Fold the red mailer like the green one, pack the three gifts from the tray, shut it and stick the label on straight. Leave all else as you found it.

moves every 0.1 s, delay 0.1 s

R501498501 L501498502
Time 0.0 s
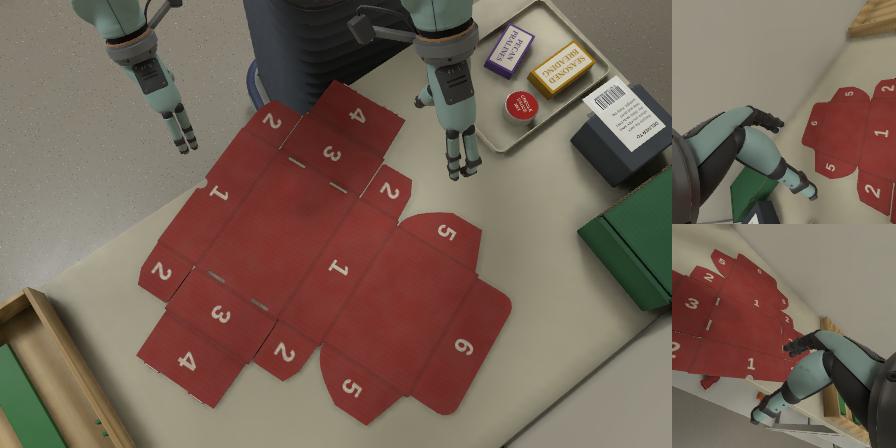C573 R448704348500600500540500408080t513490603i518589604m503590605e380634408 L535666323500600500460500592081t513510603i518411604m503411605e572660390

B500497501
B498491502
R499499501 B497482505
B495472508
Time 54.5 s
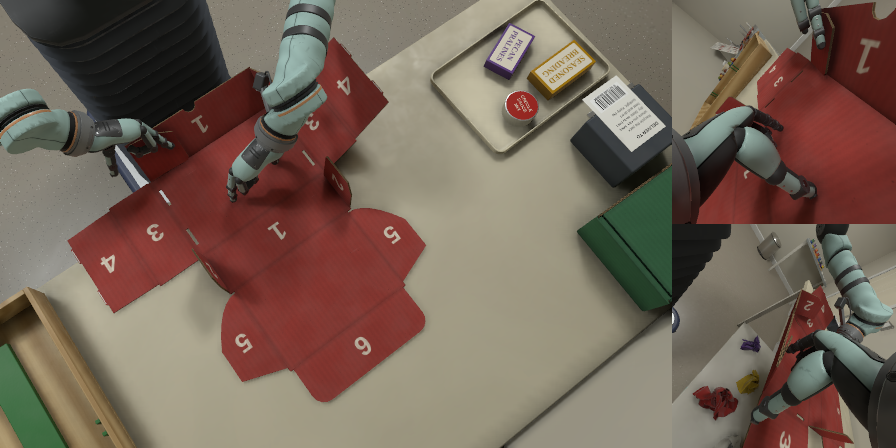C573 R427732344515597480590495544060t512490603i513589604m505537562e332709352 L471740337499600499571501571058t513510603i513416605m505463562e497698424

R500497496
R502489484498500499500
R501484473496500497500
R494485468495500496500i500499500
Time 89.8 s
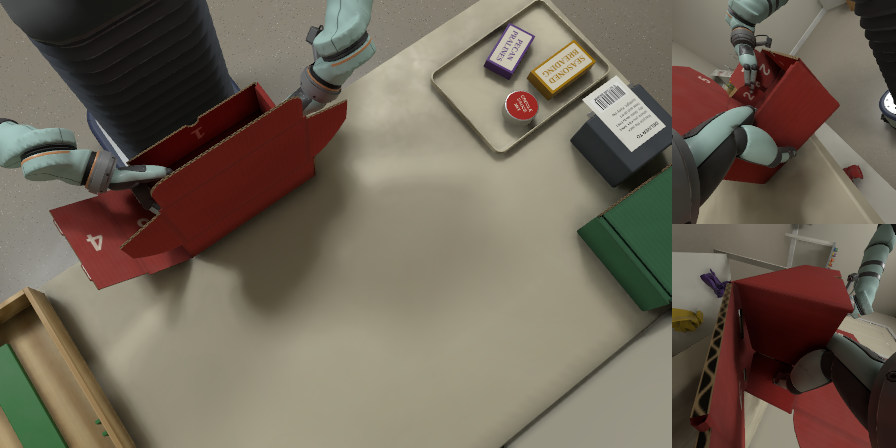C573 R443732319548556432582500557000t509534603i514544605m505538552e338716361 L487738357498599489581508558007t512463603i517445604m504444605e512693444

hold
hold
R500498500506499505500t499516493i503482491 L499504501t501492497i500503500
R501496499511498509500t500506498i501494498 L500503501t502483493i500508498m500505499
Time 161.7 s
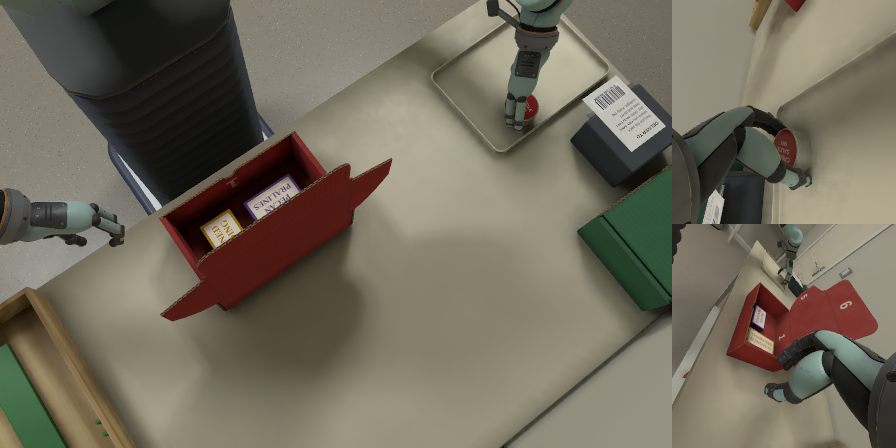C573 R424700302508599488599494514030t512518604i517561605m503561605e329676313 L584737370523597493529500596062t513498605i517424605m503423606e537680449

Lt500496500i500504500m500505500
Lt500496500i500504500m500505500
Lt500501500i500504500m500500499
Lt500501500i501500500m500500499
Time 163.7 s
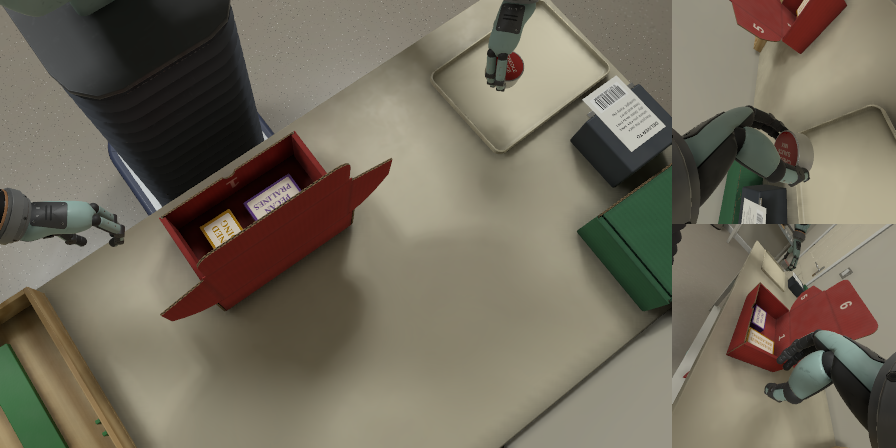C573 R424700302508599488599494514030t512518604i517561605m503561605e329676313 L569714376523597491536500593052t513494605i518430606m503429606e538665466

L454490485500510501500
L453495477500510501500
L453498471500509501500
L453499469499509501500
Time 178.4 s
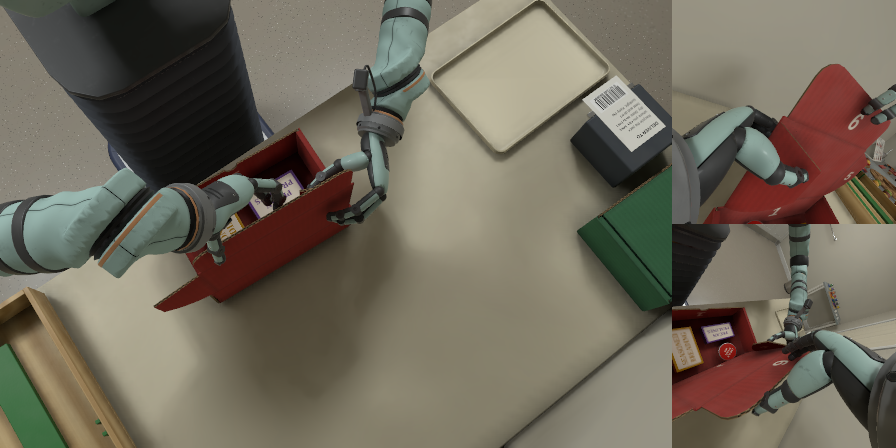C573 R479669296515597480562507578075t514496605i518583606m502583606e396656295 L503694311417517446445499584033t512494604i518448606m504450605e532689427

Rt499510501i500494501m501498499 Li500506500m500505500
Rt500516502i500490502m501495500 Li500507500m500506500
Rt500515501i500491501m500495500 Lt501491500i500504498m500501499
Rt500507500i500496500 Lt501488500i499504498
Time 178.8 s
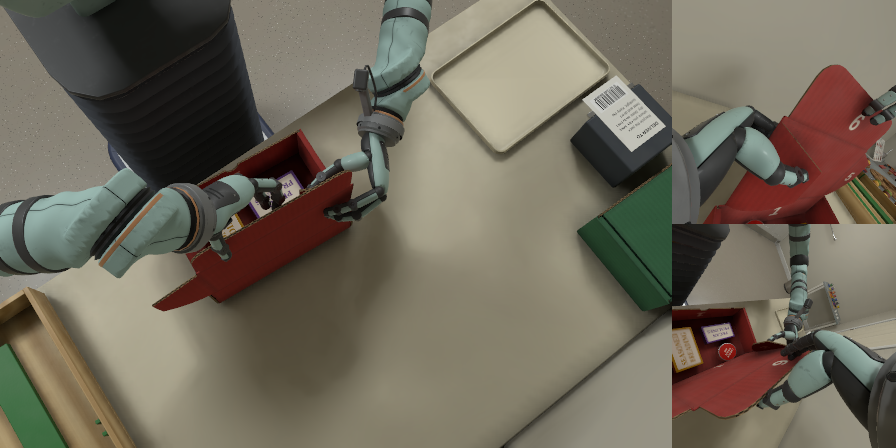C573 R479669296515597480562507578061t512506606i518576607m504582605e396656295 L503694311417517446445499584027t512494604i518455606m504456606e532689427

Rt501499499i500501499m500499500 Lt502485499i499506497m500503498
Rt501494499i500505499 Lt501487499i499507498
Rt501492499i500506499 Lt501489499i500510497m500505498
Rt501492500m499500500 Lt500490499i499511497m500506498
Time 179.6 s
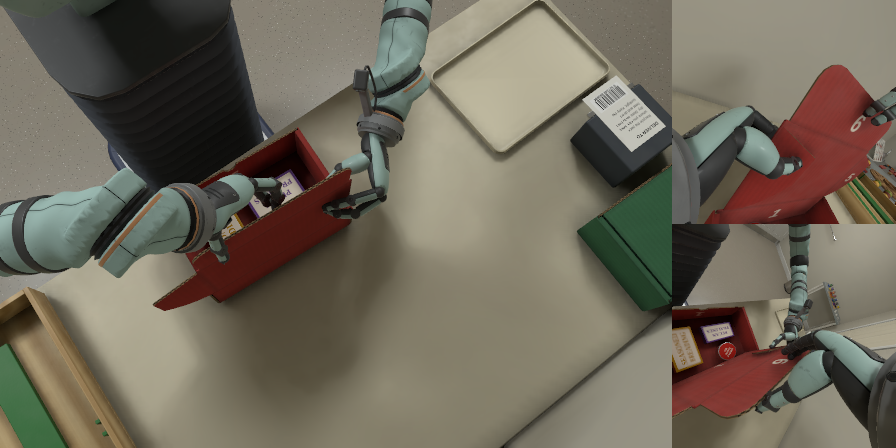C573 R479669296515597480562507578070t512499606i518581606m504583605e396656295 L503694310417517446445499584005t512479604i516463604m503462604e532689427

R499486500500500501500t501504500i500497500m499498500 Lt500486496m501506498
R498473499501500501500t501508500i500495500m499496500 Lt500484496i499511494
R493477491507506501500t500496499i500503499m499500500 Lt500483495m500506497
R487490481515514501500 Lt501482495i498511494
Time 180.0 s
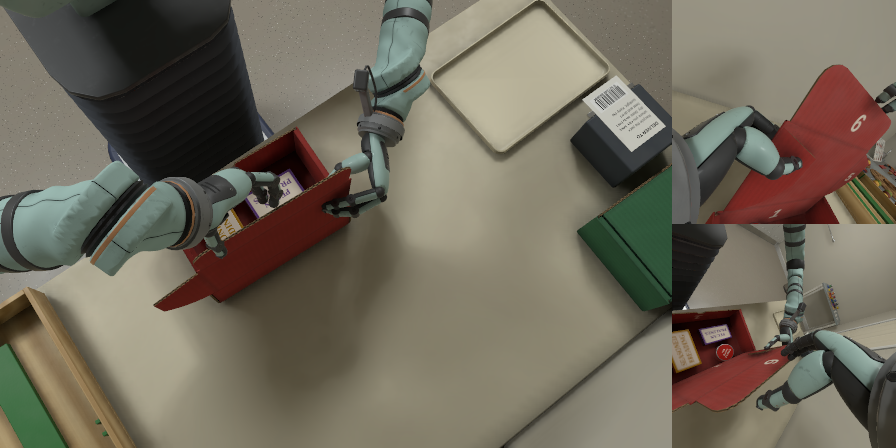C573 R479662295514597482563506578063t513503606i518577606m503581605e397651294 L503694310417517446445499584004t512480604i517464603m505463604e533689427

R483500475519519501500 Lt501480494i498511494
R482503473520521501500i500502500m500501500
R482504474520521501500 Lt501478493i498512493m502507496
R482504475520520501500
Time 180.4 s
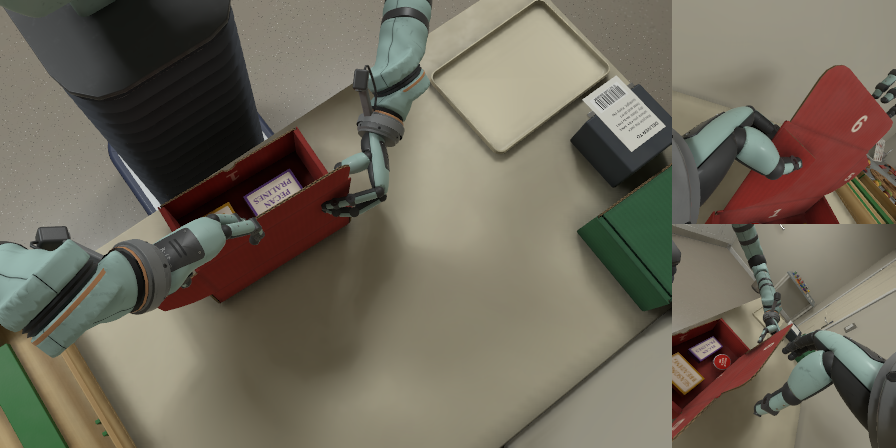C573 R471663285511599507582487555074t512496605i518583605m503583605e390652293 L503694310417517446445499584004t512480604i518464603m503464604e533689427

R482504474520520502500 Lt501476492i497513493
R482505474520521502500 Lm502508495
R484508477520521501500 Lt501475491i497514492
R486511480520521501500
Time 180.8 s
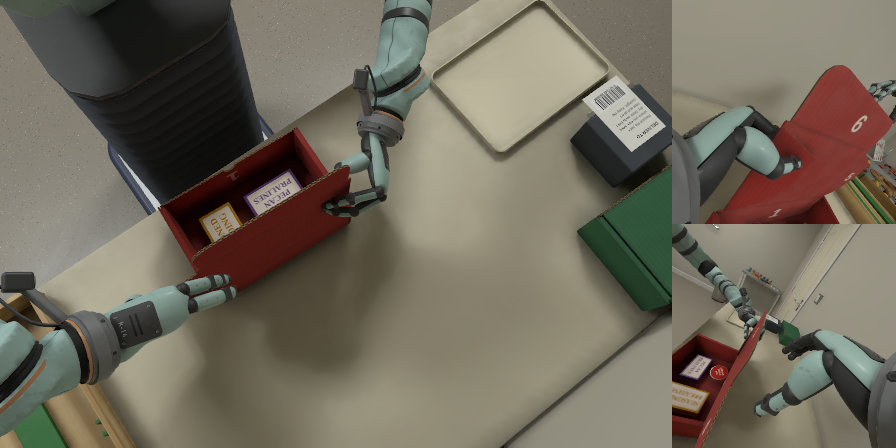C573 R464665274515593534595477521074t512496605i518583605m503583605e381655292 L503694310417517446445499584003t512479604i518464603m503464604e533689427

R490516484521521502500
R495521489521520502500 Lt501474491i497514492m502509494
R499526494520520501500
R501529497520521501500
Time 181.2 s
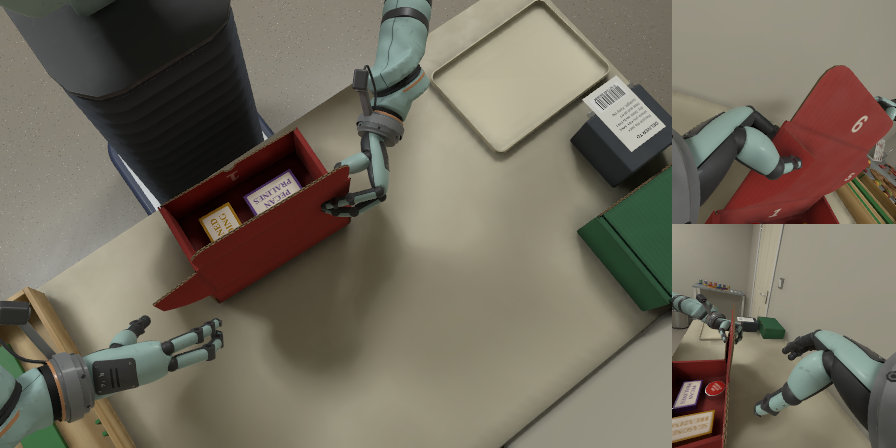C573 R461673268528579555596478482074t512496605i518583605m503583605e374662293 L503694310417517446445499584003t512479604i518464603m503464604e533689427

R502531498520520501500
R503531499520520501500
R503531499520520502500
R502530499520520502500
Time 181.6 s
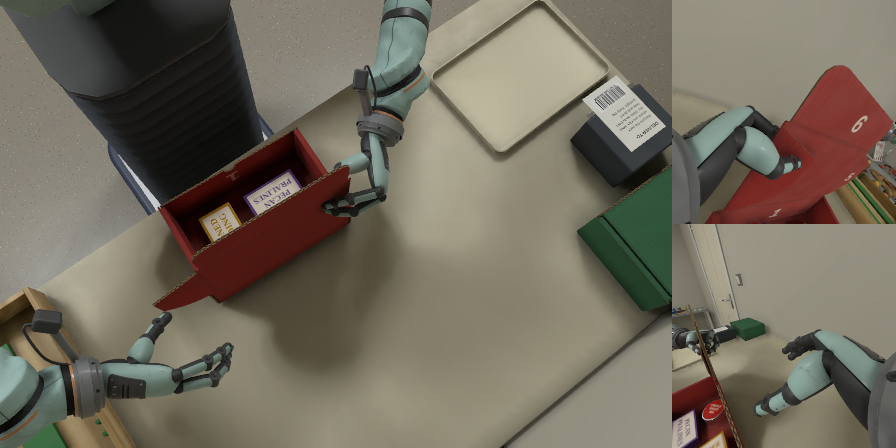C573 R463687267546560565585491448074t512496605i518583605m503583605e367672296 L503694310417517446445499584003t512479604i518464603m503464604e532689427

R501520500513514501500
hold
R500499502
R500498502500500500500
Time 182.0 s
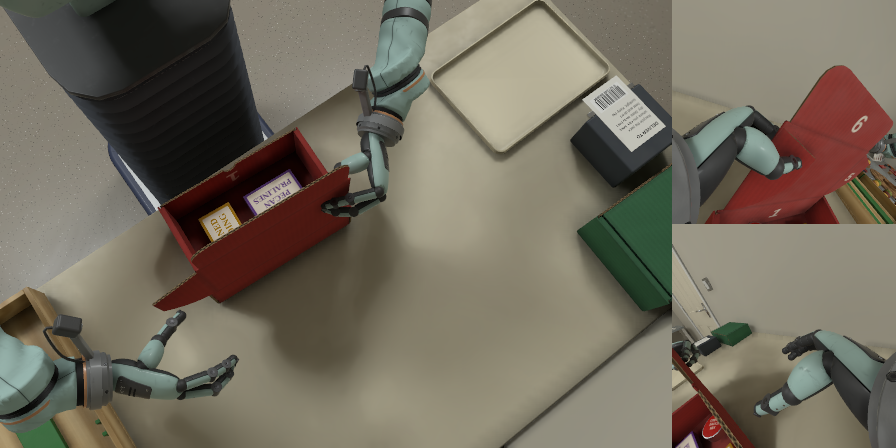C573 R464694267556550566576501435074t512496605i518583605m503583605e363677298 L503694310417517446445499584003t512479604i518464603m503464604e533689427

Li498513493m502510494
Rt500501500i500499500m500498500 Lt500477492i498511494m502508494
Rt500506500i500493500m500493500 L497499503500501500500t500490498i499505498m501504498
Rt500511500i500488500m500488500 L495499506500502500500t500501500i501500500m500499500
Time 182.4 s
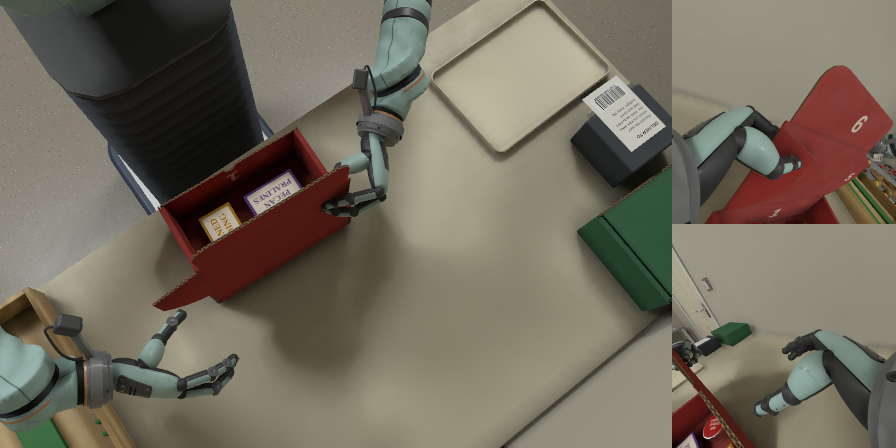C573 R464694267556550566576501435073t512496605i518582605m503582605e363677298 L503694311417517447446499584003t512479604i517464603m503464604e532689427

Rt500511500 L496499505500504500500i500499500m500499500
Rt500504500i500498500m500499500 L497499504500507500500t500501500i500498501m499498500
Rt500499500i500499500m500499500 L498499503500509500500t500501500i500498501m500498500
Rt500499500 L500498503500509500500t500503500i500496501m500495500
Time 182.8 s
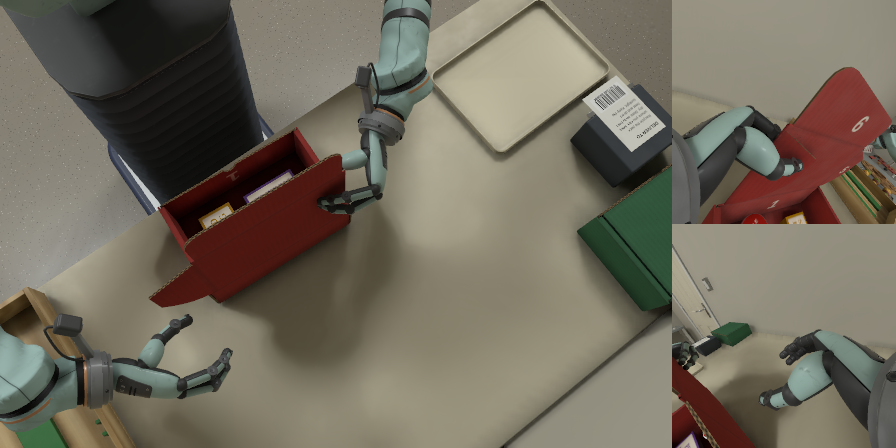C573 R464694267556550566576501435054t512506605i518573605m503573605e363677298 L501694313413518454453499588009t512482604i518461604m503461605e531692427

Rt501511499i500492499m501494499 L500498503500509500500t500507500i500483500m500486500
Rt501523498i500485499m501492499 L500498504499509500500t501512499i500475499m500474498
Rt500500499i500499500m500499500 L500498504499509500500t501517499i499465495m500476500
Rt500494500i500505500 L500498503500509500500t501520498i499476498m500480500
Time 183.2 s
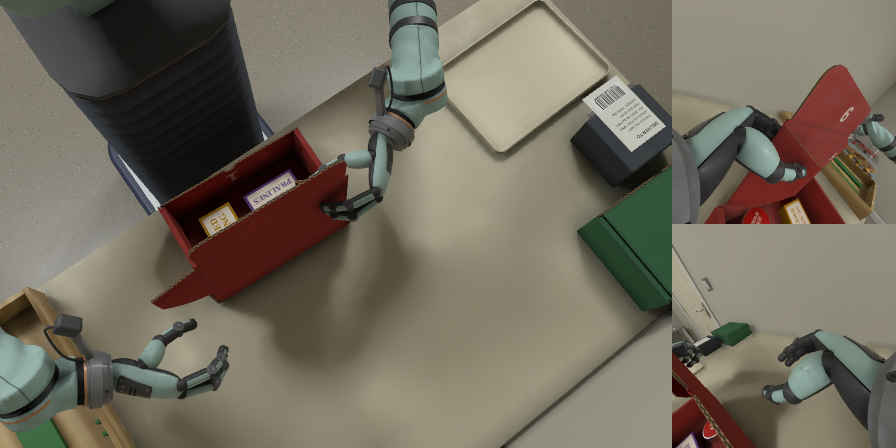C573 R464694267556550566576501435034t513519604i518563605m504567605e363677298 L502694314408517466465499594037t512492604i518443605m503442604e528694424

L501498503500509500500t502521498i500482501m500482501
Rt500495500 L502498504500509500500t503520495i500489502m500484500
Ri500501500 L504499505500509500500t500506499
L505499506500510500500t499498501
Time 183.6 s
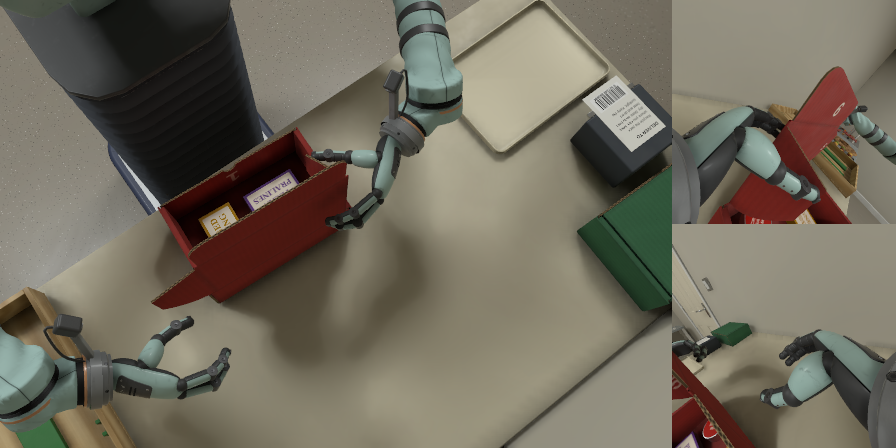C573 R464694267556550566576501435048t513509604i518570605m503570605e363677298 L502694316404517480479499598081t515516601i517418605m503420605e528694420

L506498507500510500500t498493502
L508498507500510500500t499494502
L512499509500509500500t500495502e499496488
L515498512500507500500t500496501e497500491
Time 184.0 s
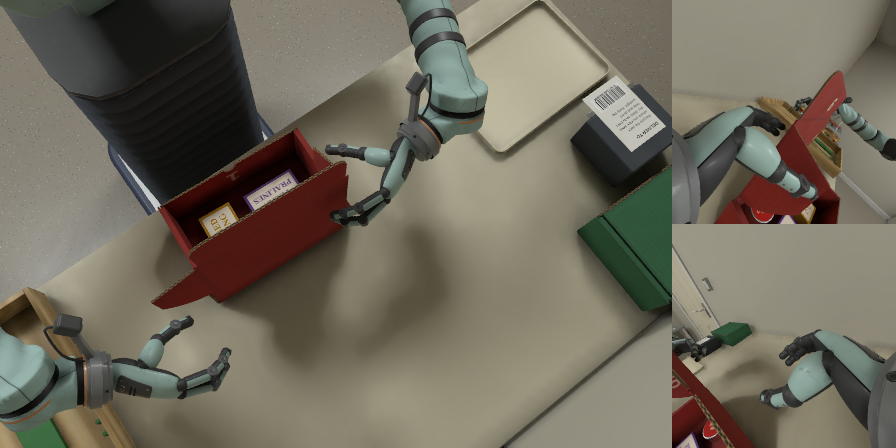C573 R464694267556550566576501435049t513509604i518570605m503570605e363677298 L506694319402517494494499600081t513510603i517417605m503417605e528691416

L517499515t500495501e497503497
L520498517500502499500e497503500
L515488512495506493500e501493491
L506475503489512486500
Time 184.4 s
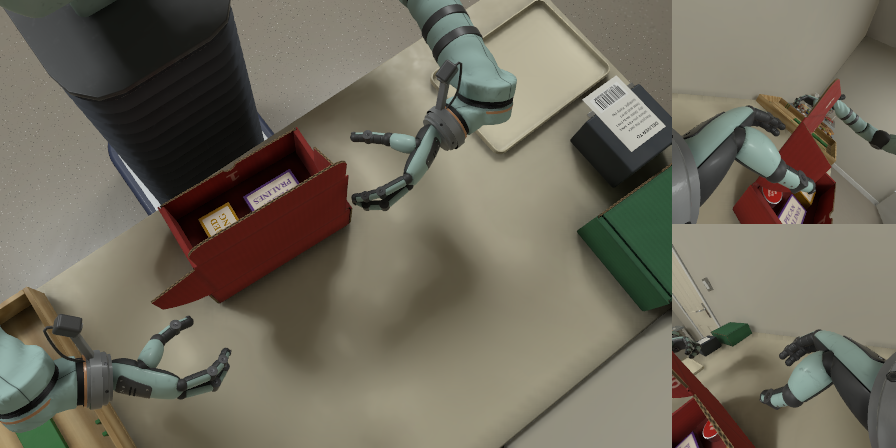C573 R464694267556550566576501435049t513509604i518570605m503570605e363677298 L514694325402519500500500600076t513505604i517417605m503417605e527692415

L501469498487515483500
L500468497486516482500
L500467498486516482500
L499467499486516481500
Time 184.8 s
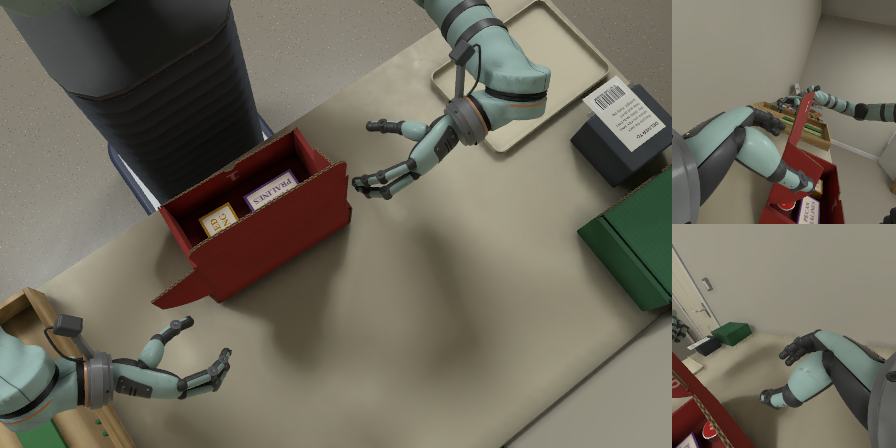C573 R464694267556550566576501435049t513509604i518570605m503570605e363677298 L515682324412544515525518595076t513505604i517417605m503417605e530682406

L499468500486516481500
L499468500486515482500
L497471499486515483500
L494475497487516482500
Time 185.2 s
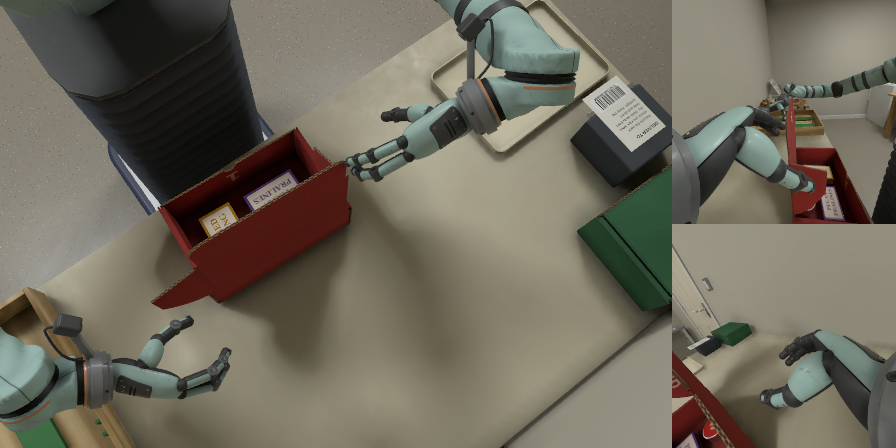C573 R464694267556550566576501435049t513509604i518570605m503570605e363677298 L516669324432571521553526581076t513505604i517417605m503417605e531668397

L490480494487516482500
L486484491486516482500
L482489489486516481500
L478493488486516481500
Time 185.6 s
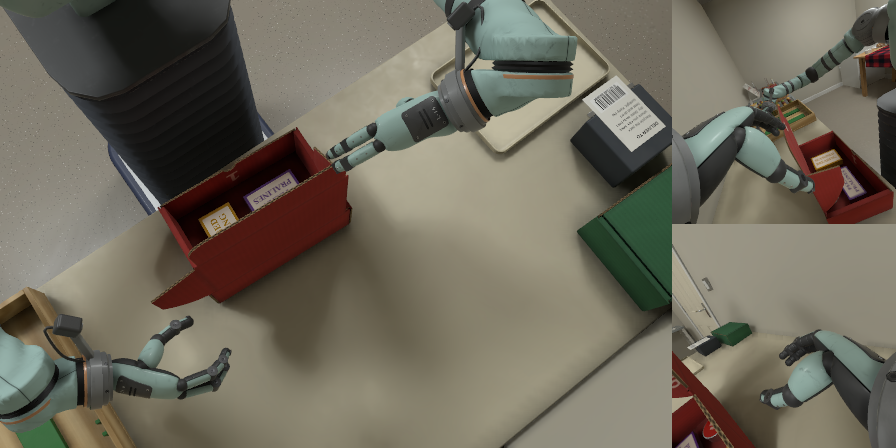C573 R464694267556550566576501435049t513509604i518570605m503570605e363677298 L512662320460590517577523559076t513505604i517417605m503417605e528657389

L477495488485515482500
L478495488485515482500
L478495488486516482500
L478496488486516482500
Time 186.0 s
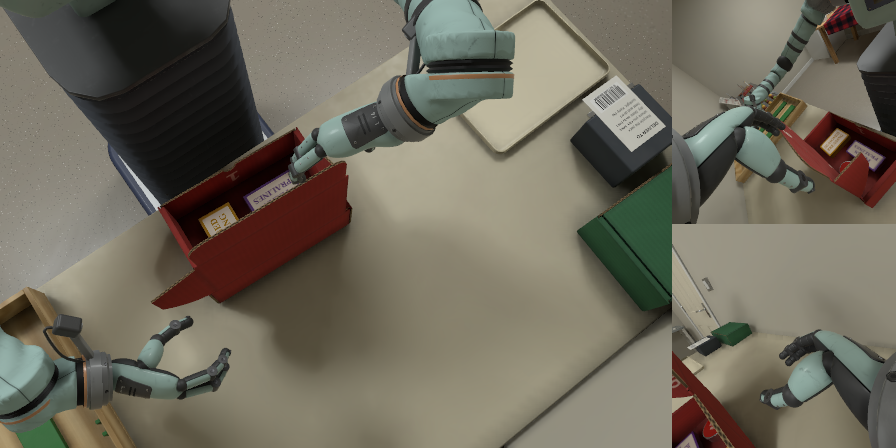C573 R464694267556550566576501435049t513509604i518570605m503570605e363677298 L503661313489599502594510534076t513505604i517417605m503417605e523654382

L478496488486515482500
L480497489487515483500
L487498494491510489500
L495498499496504496500
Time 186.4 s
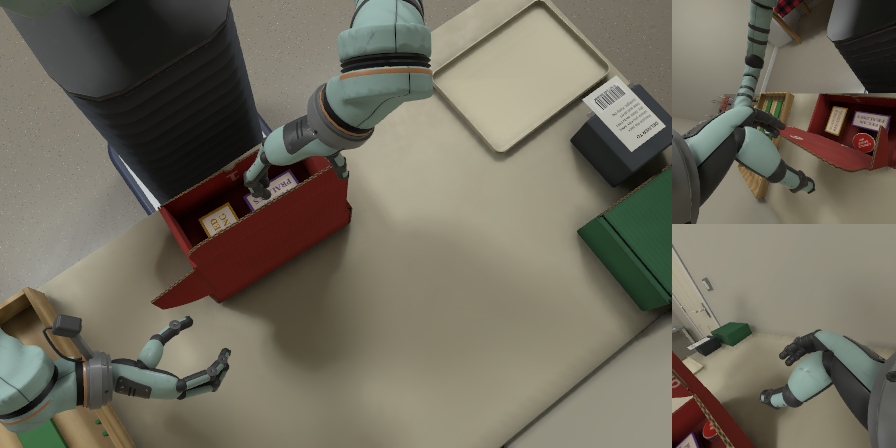C573 R463694267556550566576501435049t513509604i518570605m503570605e363677298 L495660307513597482599489511076t513505604i517417605m503417605e516653376

L500498502
hold
hold
hold
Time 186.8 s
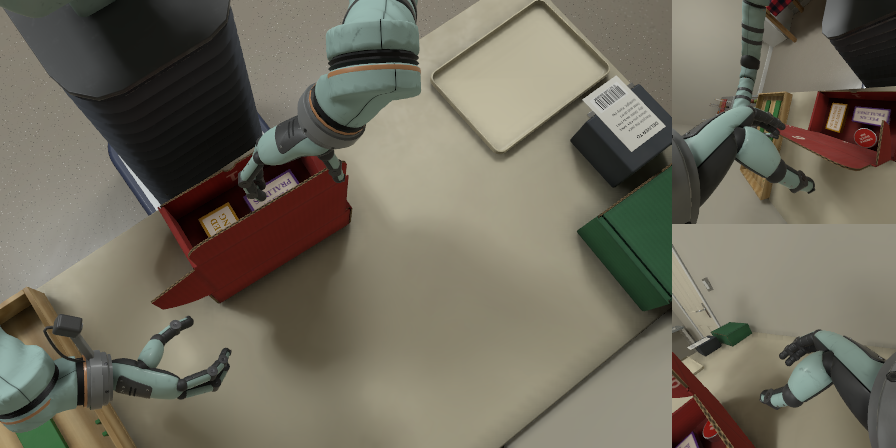C573 R464694267556550566576501435049t513509604i518570605m503570605e363677298 L494660307514597480599488510076t513505604i517417605m503417605e515653376

hold
R501498502 L500499503
L501499503
hold
hold
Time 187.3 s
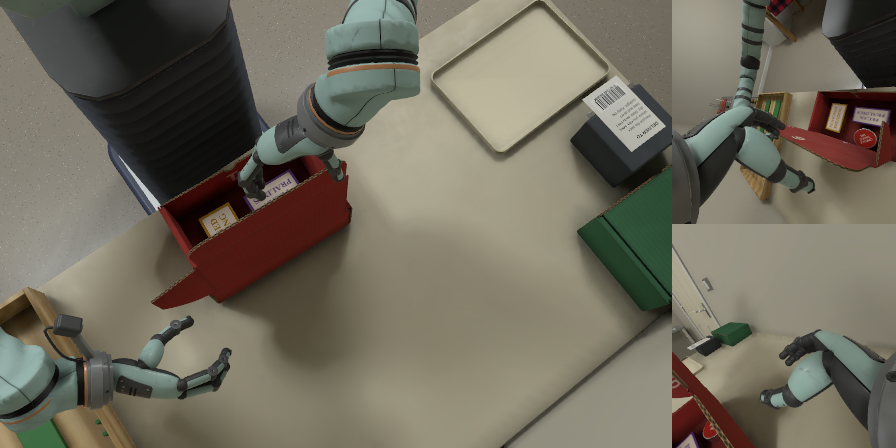C573 R464694267556550566576501435049t513509604i518570605m503570605e363677298 L494660307514597480599488510076t513505604i517417605m503417605e516653376

hold
L497511504500502499500
L495523506499503500500
L497520505499498501500
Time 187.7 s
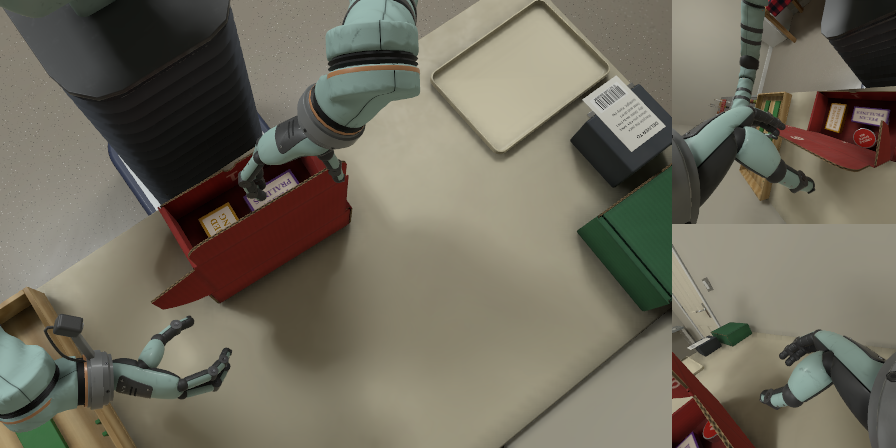C573 R464694267556550566576501435049t513509604i518570605m503570605e363677298 L494662307514597480599487509076t513505604i517417605m503417605e516655376

R499498503 L499511503498491503500
R490498511501499498500 L499505503498486503500
R481499519503498497500 L499503503498485503500
R480498523504496496500 L499501502498491502500
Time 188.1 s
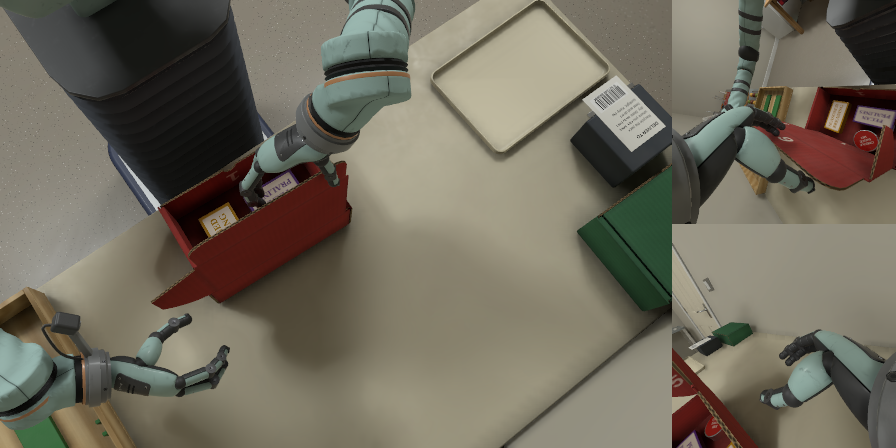C573 R462694269556549567576501435049t513509604i518570605m503570605e361678299 L493669308514597479597491520076t513505604i517417605m503417605e517663379

R484499525505494496500 L500499501499497501500
R492499527507492495500 Lt502499501m500500501
R500500529509491495500 Lm499500501
R509500529509490495500t501497500 Lt503498501
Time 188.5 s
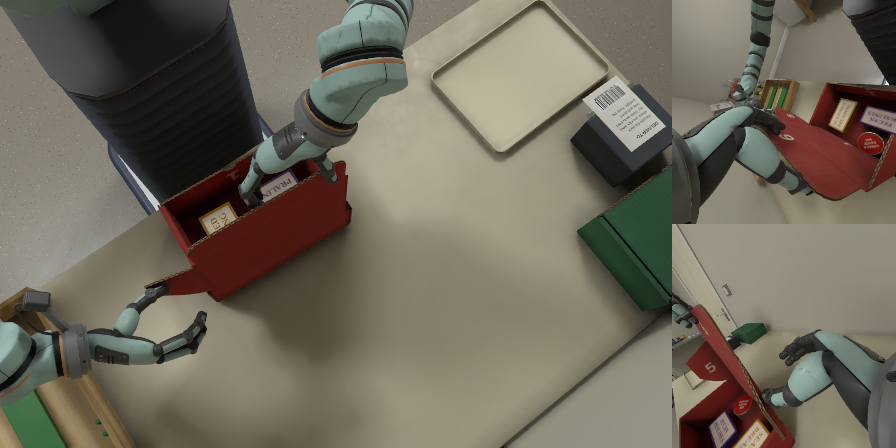C573 R455694279554540574581501441047t512511604i518570605m503570605e353682303 L493669308513597478596493528077t510506604i517417605m505417605e518666380

R515500527510489494500 Lt504497501
R521500524511489494500t502497501 Lm497501500
R524500520510490495500e534517505 Lt505496500
R516500513506494497500e525513505 Lt506496500
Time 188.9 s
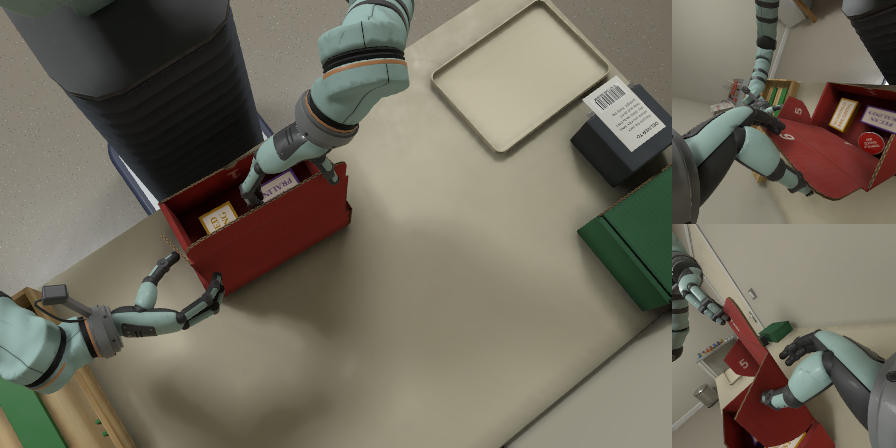C573 R461694290543523587589501455050t511508604i518570605m503570605e361688304 L493669308513597478596493528077t510506604i517417605m505416605e518665380

Lm496501500
Rt502503500
Lt506498501
R501498502t501499500i500498500m500499500 Lm496501500
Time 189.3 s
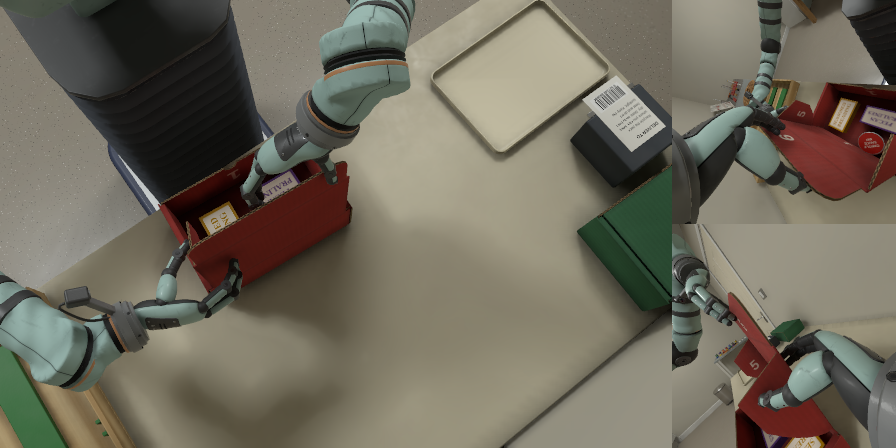C573 R464694293539517590592501460052t512505605i518570605m503570605e366691306 L493669308513597478596493527075t512504604i517417605m504417605e518665380

R503498501500506500500i500494500m500495500
R505499501500513500500t500498500
R505499501500517500500i500495500m500495500
R505499501500519500500i500495500m500495500
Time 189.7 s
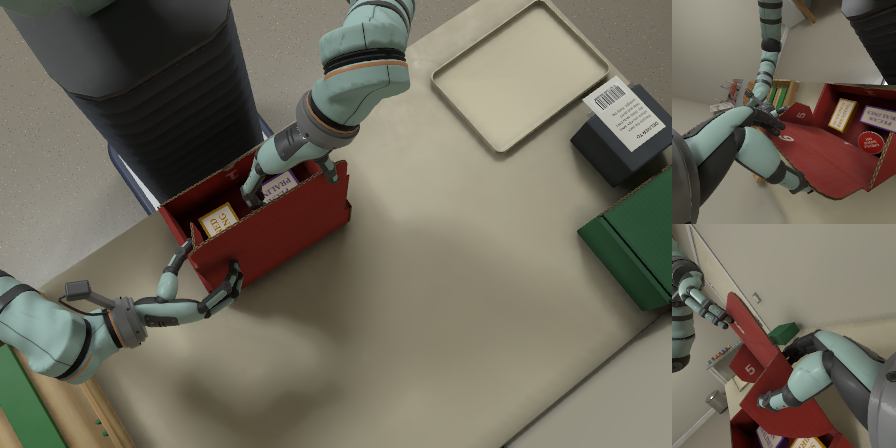C573 R466694293547517587588501452050t513503605i518566605m503567605e364693307 L493669308513597479596493527076t512505604i517417605m503418605e518665380

R506498501500519500500m500495500
R506498501500519500500t500501500i500496500m500495500 Lt505497502
R506499501500519500500i500496500m500495500 Lm498499501
R506499501500518501500t501501500i500496500m500495500
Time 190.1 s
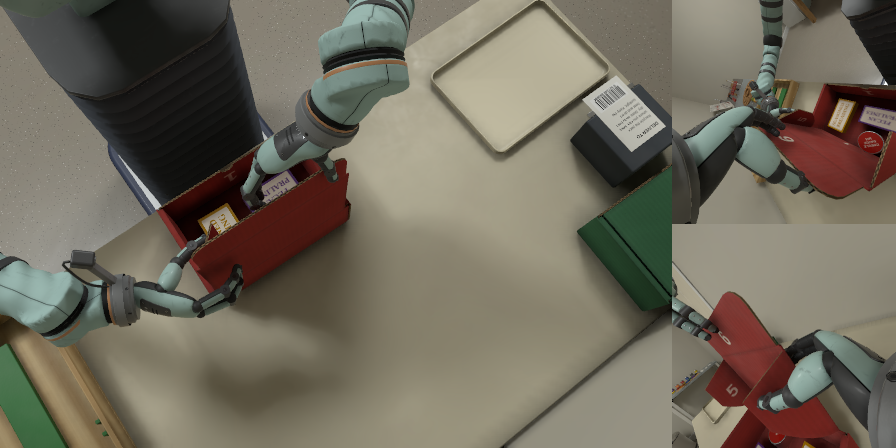C573 R469694292569518570571501430046t512502604i518561605m503561605e356694310 L493669308513597479596493527076t514506604i517417605m502418605e518665380

R504498501500512500500i500496500m500495500 Lt504494501
Ri500496500m500495500e497490494 Lt503495502m499499500
R501498501i500496500m500495500 Lt500495501i500503501m501500499
Ri500496500m500495500 Lt499492502i500506502m501502500
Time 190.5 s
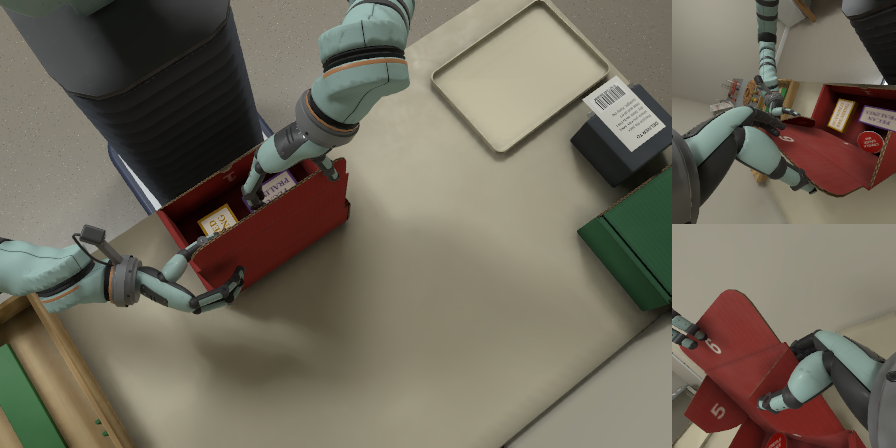C573 R470694292580518557557501418041t512502604i518556605m503555605e352688307 L493669308514597479596493528076t514506605i517417605m502417606e518665380

Ri500496500m500495500 Lt499491502m501503500
Ri500496500m500495500
Ri500496500m500495500 Lt501493501i500503500
Ri500496500m500495500 Lt502492501i500503500m499503500
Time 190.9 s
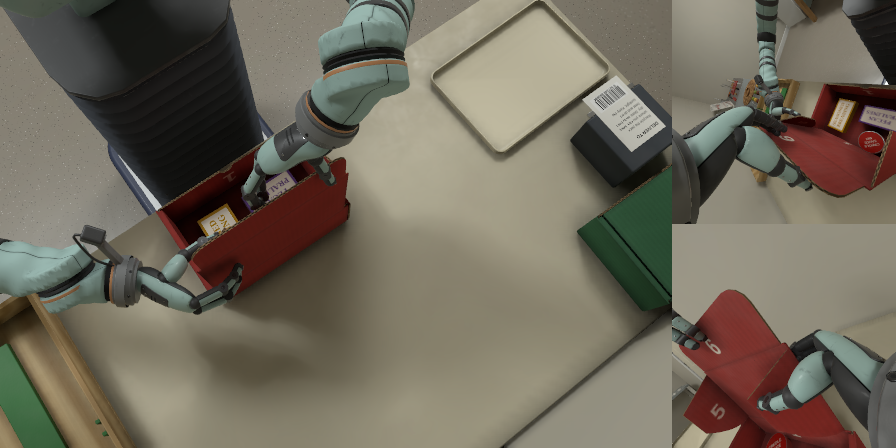C573 R471694292580518557558501418036t512502604i518552605m503549605e351688306 L493669308514597479596493528068t511501606i517422607m504418606e518665380

Ri500495500m500495500
Ri500495500m500496500 Lt502497501i501500500m499502500
Ri500495500 Lt502500500i500498500m499501500
Rt501504500i500496500 Lt502502499i500496499m499500500
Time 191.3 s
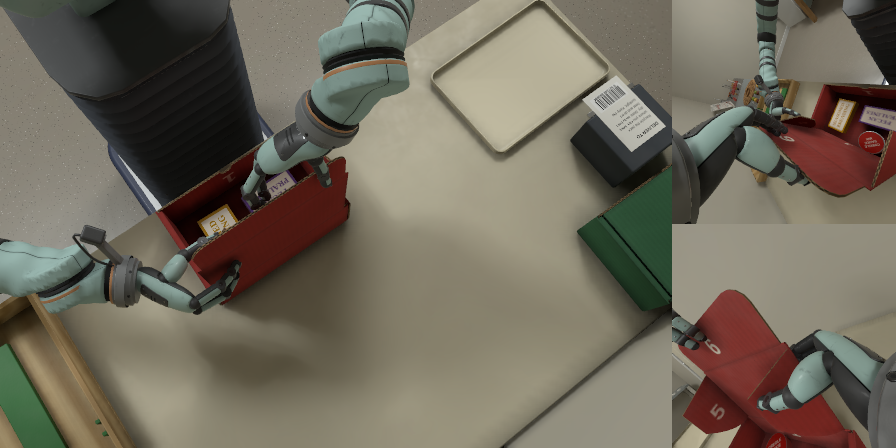C573 R470694291580518557557501418031t512502604i518546605m503544606e351688306 L493669308513597478596493528063t511497606i517425607m504419605e518666380

Rt501516500i500494497m501495497
Rt502527497i499488493m501492495 Lt502502500
Rt502531495i499485491m501490494 Lt501503500i500498500
Rt501523495i499486492m500490494 Li500498500m499500500
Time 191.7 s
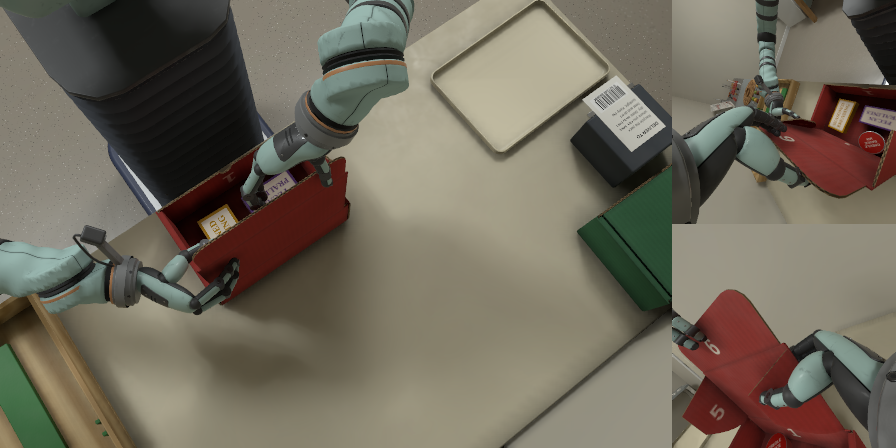C573 R471694291580518557557501418017t513511604i518541604m504542605e352688306 L493669308513597478596493528067t511499605i517421606m504418605e518666380

Rt501518495i498483492m500488495 Lt502502499m499501500
Lt502500500
Rt501519494i498483491 Lt502498500i500501500m499502500
L501492502500500500500t502499500
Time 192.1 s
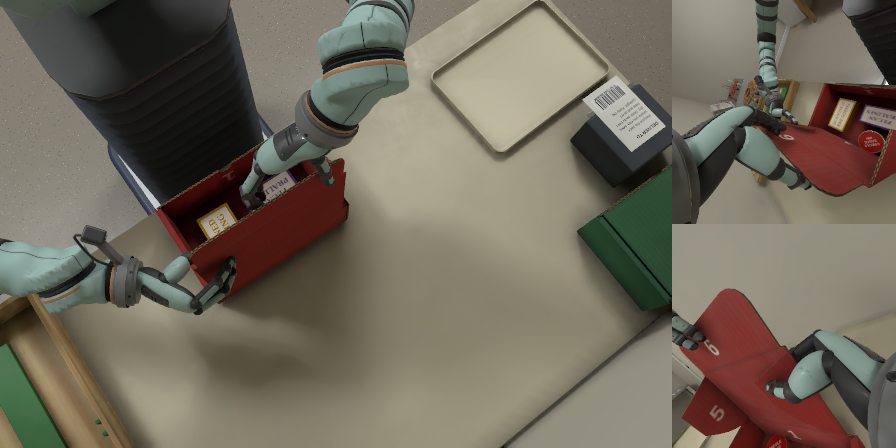C573 R471694291580518557557501418003t513520604i517536603m504536604e352688306 L493669308513597478596493528070t511500605i517419606m504417605e518666380

Rt501521493i497485491 L501482502500501500500t502501500i500499500
Rt501522493m501492495 L500480502m499501500
L500486502500499500500t501505499i500497499m499499500
Ri497487492 L500492501500498501500t500504499
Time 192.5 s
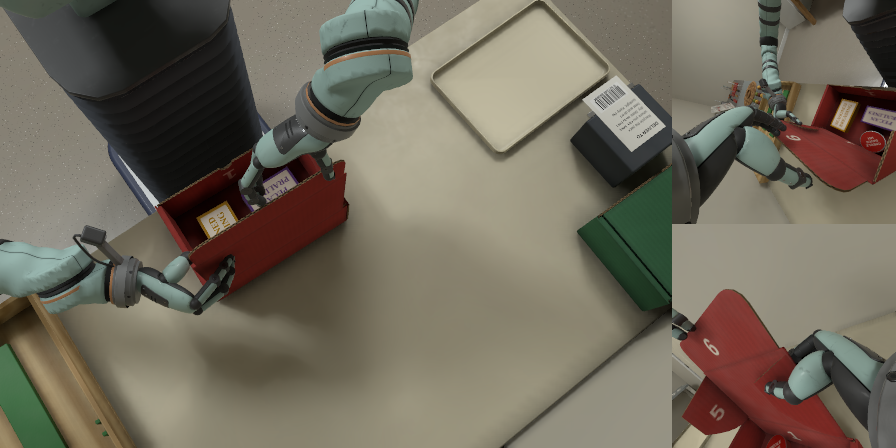C573 R471694291580518557557501418003t513519604i517535603m504535603e351687306 L493664308513597479596493527070t512501605i517419606m504418605e518661379

L500495501500496502500m500499500
L501496502501494503500i500499500
L501497502501492503500
L501497502501489504500
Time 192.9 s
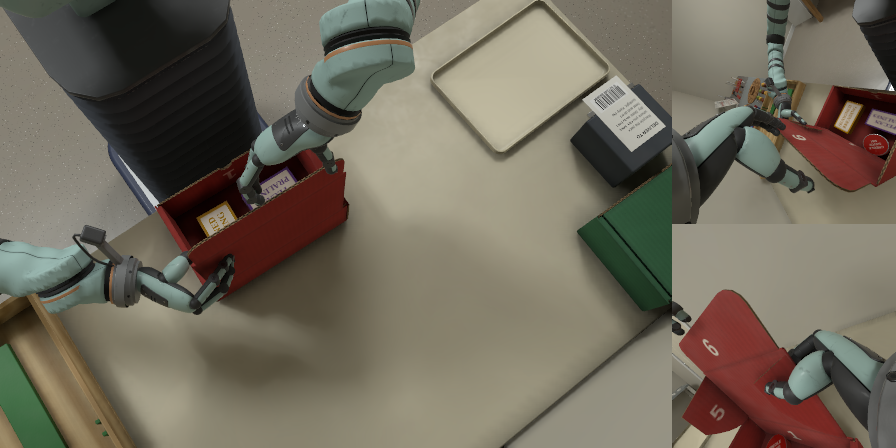C573 R470694291580518557557501418003t513519604i517535603m504535603e351688306 L493662308512597480595495532075t513504604i518417605m503417605e519660380

L502497502501487506500
Ri497488493m501493496 L502497502501486507500e501507503
L501497502502485507500
L501497502501488505500
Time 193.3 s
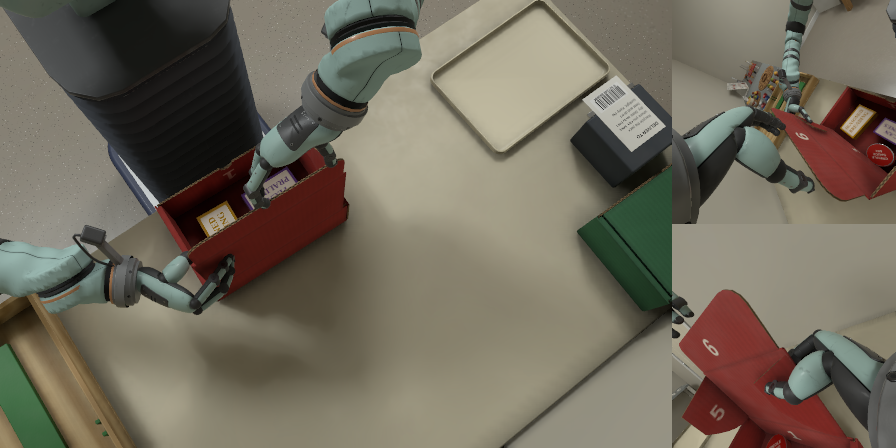C573 R471694291580518557557501418003t513519604i517535603m504535604e352688306 L494661308507598484587501550075t512505604i518417605m503417605e520662381

hold
hold
R498498505500499500500t500521494i498489494m501494496 L501498501501491504500t500498500i500501500m500501500
R496498507500498500500t500510498i499495497m500497498 L502498501502482508500t500492500i500507500m500507500
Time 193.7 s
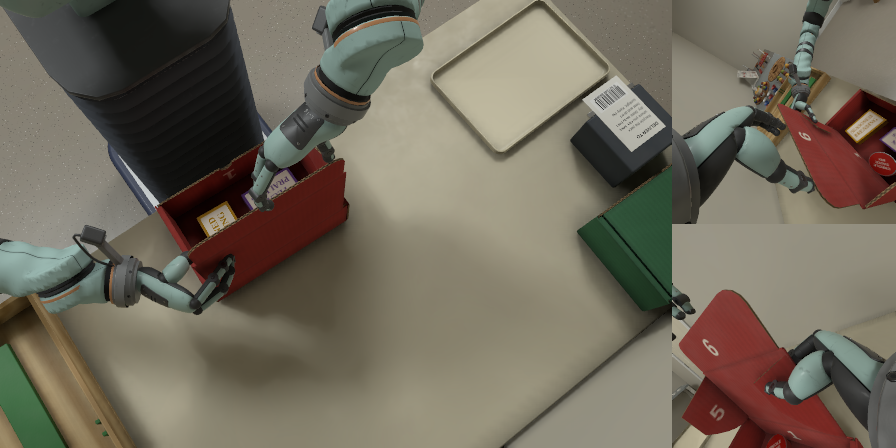C573 R471694291580518557557501418003t513519604i518535603m504535604e352688306 L494661309505599486581505559075t512505604i518417605m503417605e521663382

R497499506500495500500t500499500i500501500m501500500 L502498502503477510500t500487500i500512500m500512500
R498499504499493500500m500501500 L502498503503475511500t500488500i500511500m500512500e504509508
R498499502500492500500t501499500i501502501m500501500 L503498502502474511500t500489500i500511500m500512500
R498498502500491500500t500499500i501502501m500502500 L503499502502474511500i500504500m500502500
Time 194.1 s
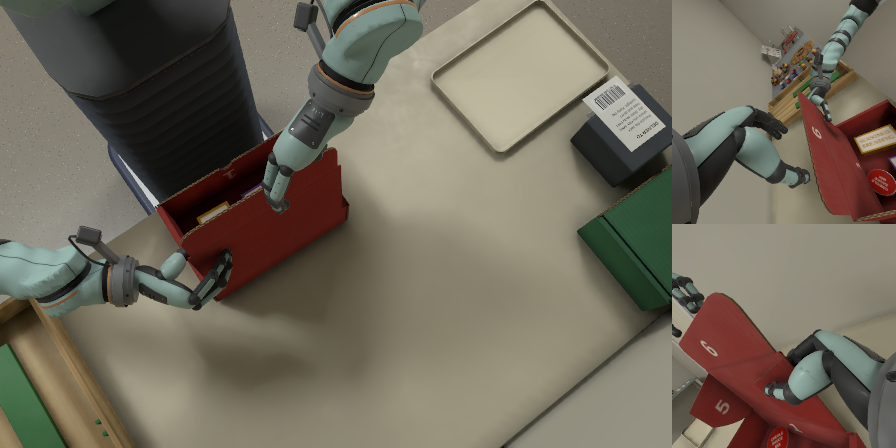C573 R469694293576518562563501422007t513517604i517536603m504536604e352691309 L494661309494599490556511582054t513494604i517427605m503427605e523665386

R497498502500491500500t500497500i501503501m500503500 L502499502502478510500t500499500m500501500
R497498502500491499500t500494499i501515500m500516500 L502499502502482508500t500499500i500501500m500501500
R497498501500491499500t500490500i502527500m500528499 L501499502502484507500t501489499i500508499m500506499
R497498501500491500500t500485499i500533498m502534498 L501498502502484507500t500499500i500502500m500502500
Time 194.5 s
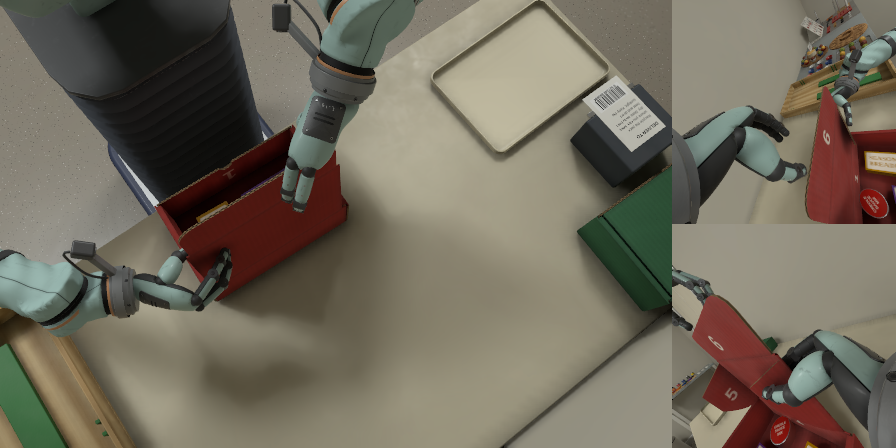C573 R468694294567517572573501432018t513512604i518542605m503543605e355694310 L495661309483598490523514596045t513489605i517432605m503431605e526667389

R497498501500491500500t500480499i499529498m501524499 L501498502502484507500t500495500i500504500m500502500e501503502
R496498500500490500500t501481498i498519500m500516500 L501499502502484507500t500504500i500498500
R495498498500490500500t503481495i499508501m499509501 L502499502502484507500
R494498497500490500500t500495499i500504502 L502498503501484507500t500503500
